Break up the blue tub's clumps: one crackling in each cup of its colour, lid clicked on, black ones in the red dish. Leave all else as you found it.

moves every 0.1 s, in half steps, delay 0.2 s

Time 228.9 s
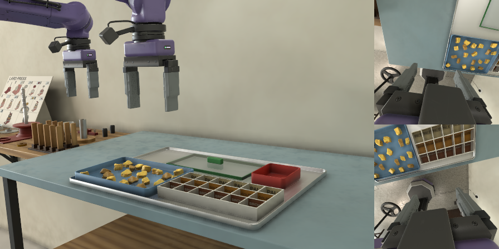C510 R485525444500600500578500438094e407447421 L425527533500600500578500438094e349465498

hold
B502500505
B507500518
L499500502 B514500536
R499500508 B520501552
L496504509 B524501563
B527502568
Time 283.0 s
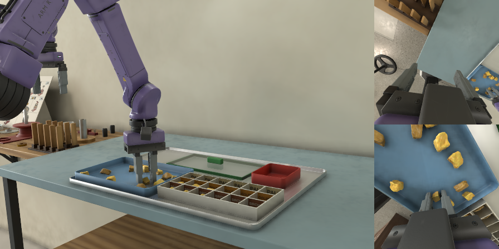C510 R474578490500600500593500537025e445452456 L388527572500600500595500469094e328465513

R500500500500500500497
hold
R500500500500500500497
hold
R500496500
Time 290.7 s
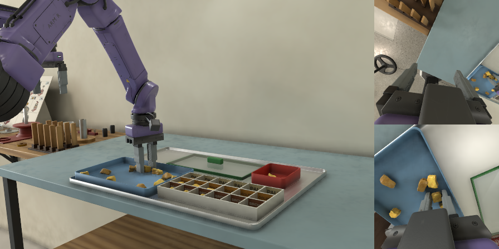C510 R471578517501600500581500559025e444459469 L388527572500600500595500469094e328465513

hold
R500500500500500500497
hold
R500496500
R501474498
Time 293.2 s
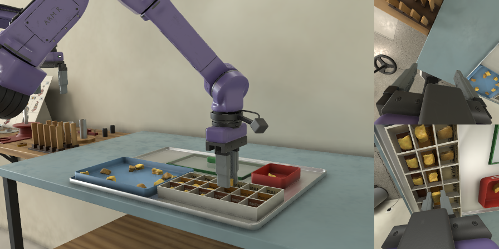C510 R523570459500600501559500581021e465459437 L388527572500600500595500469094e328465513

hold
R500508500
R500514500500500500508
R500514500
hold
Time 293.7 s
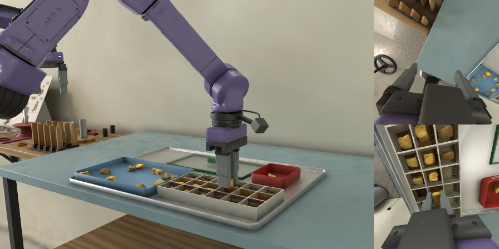C510 R523571459500600500558500581029e465459437 L388527572500600500595500469094e328465513

hold
R497496503
R483476511
R465458525500498500500e456466524
R433456545500494500500e438456534
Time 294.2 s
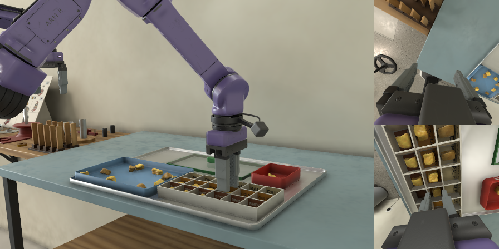C510 R522572459500600500558500581029e465459438 L388527572500600500595500469094e328465513

R404468564500492500500e428456541
R384484577500490500500e428460541
R378494582500490500500
R376498583500490500500
R376500583500490500500
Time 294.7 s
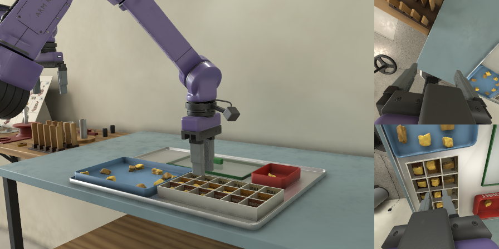C510 R505566472501600500554500584029e451451445 L388527572500600500595500469094e328465513

R373500584499490502500
R373500584501490503503
R373500584501490503500e432490538
R375500585502492501500e430494537
R374500586500492500500e429498539
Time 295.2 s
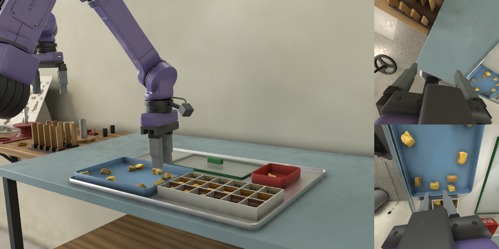C510 R480566489501600500548500588032e438447453 L388527572500600500595500469094e328465513

R372502586499490502500e432502536
R372502586501490503500e435504535
R376500583501490503500
R389500575502492501500
R407500563502494501500
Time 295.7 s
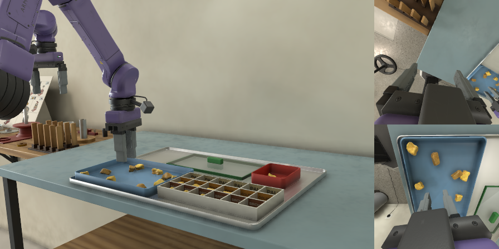C510 R457566504501600499543500590032e426447460 L388527572500600500595500469094e328465513

R438500543
R467498524501498503500
hold
hold
hold
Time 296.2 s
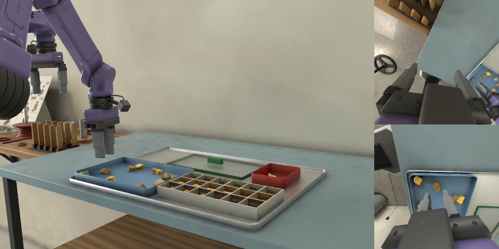C510 R443566514501600500540500592032e417448464 L388527572500600500595500469094e328465513

hold
R501528503500490500500
R501554503500482500500
R501570503500482500500
R502564501500490500497
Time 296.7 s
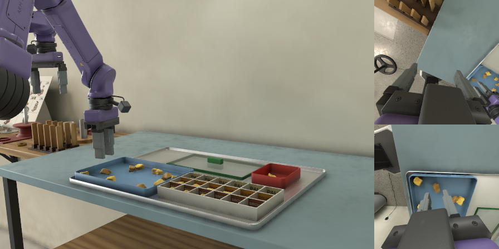C510 R443569514500600500536500593032e419450466 L388527572500600500595500469094e328465513

R502546501500496500496
R501528498
R498514499500500500497
R500506500
R500502500500500500497
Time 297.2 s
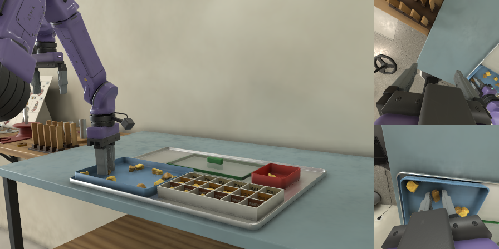C510 R443578515500600500532500595025e423454472 L388527572500600500595500469094e328465513

hold
R500500500500500500497
hold
R500500500500500500497
hold
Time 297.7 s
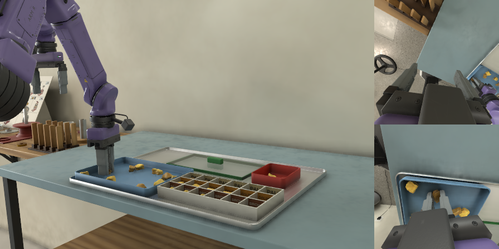C510 R443579515500600500532500595019e423454472 L388527572500600500595500469094e328465513

hold
R500496500500500500497
R501474498
R506448496e483474466
R538436480500502500500e497468452
R573442462500506500500e520470450
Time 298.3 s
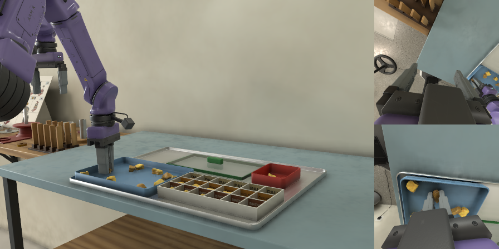C510 R443575515500600500532500595016e422453470 L388527572500600500595500469094e328465513

R603462445500510500500e545478455
R621480437500512500500e559488463
R627494433500514500500e565496470
R629498432500516500500e567502472
R629500432500516500500
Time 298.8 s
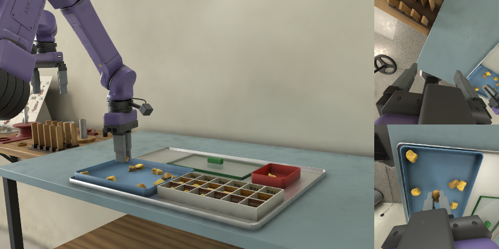C510 R462568505500600500538500593016e430449461 L388527572500600500595500469094e328465513

R629500432499516497500
R630500430499514497500
R632500431499516497500
R630500430498514499500
R629502432500516500500e567526477
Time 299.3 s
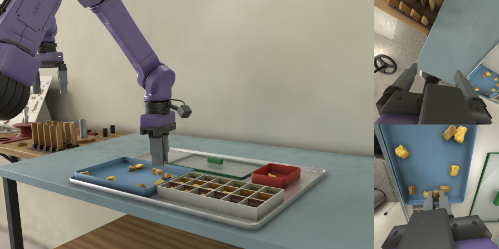C510 R488567491500600500547500588016e444451455 L388527572500600500595500469094e328465513

R629504432498514499500
R629506434499516497500
R612514443499512497500
R589520453501510498500
R555518470
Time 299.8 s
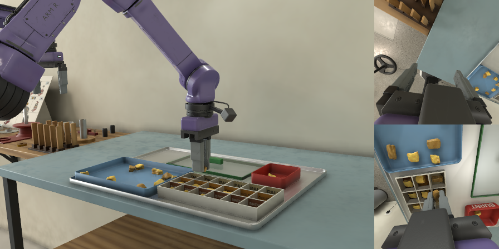C510 R513568478499600500556500583016e458457450 L388527572500600500595500469094e328465513

R527510485
hold
hold
hold
hold
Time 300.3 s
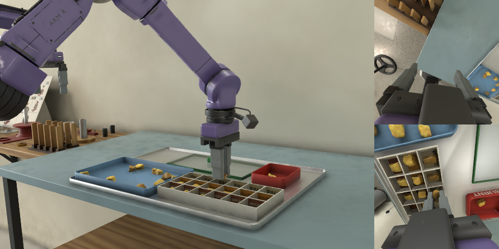C510 R520571474500600500558500581016e463460448 L388527572500600500595500469094e328465513

R500506500
R499512502500502500508
hold
hold
R500502500
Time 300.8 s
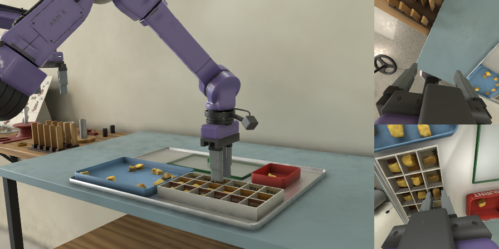C510 R520572474500600500559500581024e463461449 L388527572500600500595500469094e328465513

R497496501
R487478512
R470458527
R444456551
R421468570498502499504
